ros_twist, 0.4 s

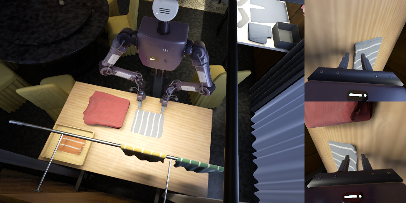R 248 -109 839, 62 7 -78, -78 0 -62, 36. L 249 92 840, 62 -9 -78, 78 0 62, 36. Base. Camera 895 75 2265, -45 -5 -89, -20 98 4

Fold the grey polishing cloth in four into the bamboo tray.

right_twist: {linear: {x: -0.022, y: -0.001, z: 0.113}, angular: {x: 0.00, y: 0.22, z: 0.00}}
right_gripper: {position: 0.046}
left_twist: {linear: {x: -0.021, y: 0.000, z: 0.113}, angular: {x: 0.00, y: 0.22, z: 0.00}}
left_gripper: {position: 0.046}
cmd_vel: {linear: {x: 0.000, y: 0.000}, angular: {z: 0.000}}
